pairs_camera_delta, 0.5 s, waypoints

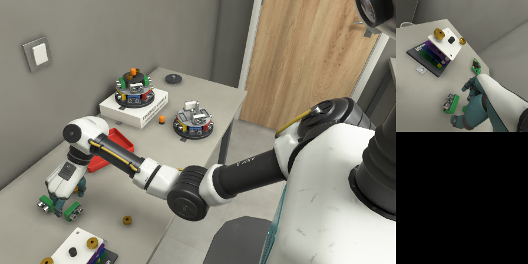R -353 198 794, -23 71 67, -44 54 -72, 41, tips 15 8 124, 14 86 125, 6 44 74, -10 41 66, -21 39 60. Base. Camera 737, 7 -78 -63

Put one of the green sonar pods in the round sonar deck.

position x=-4 y=+21 z=+21 rotation rx=+0.0 ry=-0.3 rz=-0.4 grip=+1 thumb thumb_x=+0 thumb_y=+0 thumb_z=+0 index index_x=+0 index_y=+0 index_z=+0 middle middle_x=+0 middle_y=+0 middle_z=+0 ring ring_x=+0 ring_y=+0 ring_z=+0 little little_x=-1 little_y=+0 little_z=+0 | base forward=+0 left=+0 turn_left=+0.0
